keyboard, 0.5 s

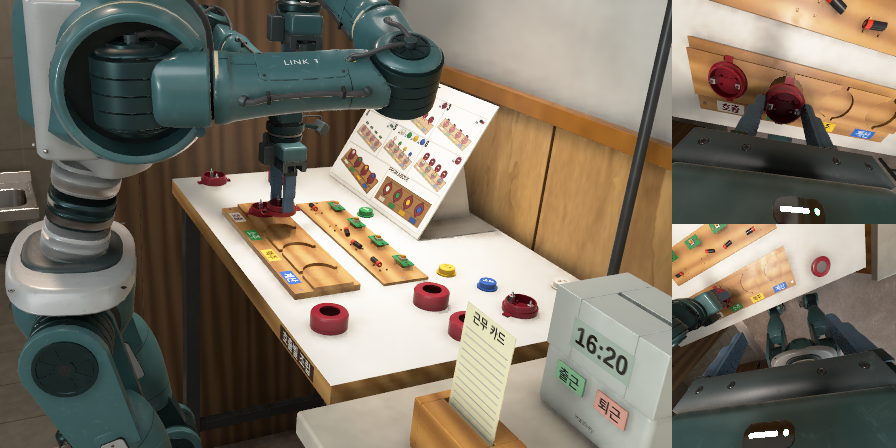R -45 244 1135, 0 100 0, 26 0 -97, 110. L -69 498 1349, 0 100 1, 43 1 -90, 51. Base. Camera 575, 3 37 93, 100 -7 0

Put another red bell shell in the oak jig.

L> d1 f19 s4 x8
